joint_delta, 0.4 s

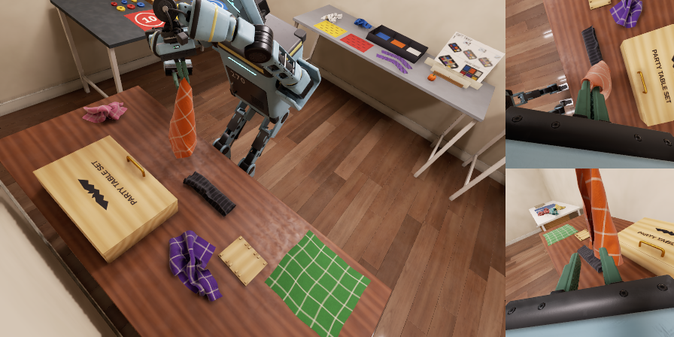R joints 78 58 -46 140 61 -36 23, 440 -77 313, 49 85 -21, 87 -50 0, 31. L joints 160 -12 -125 40 127 -115 95, 544 57 453, 3 43 -90, 86 -47 -20, 2. Torso joints 403. Base. Camera 1074 667 1005, -57 -29 -76, -63 75 19

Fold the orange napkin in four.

R533434493474474456520499 L500500500500500500500498 B500500500
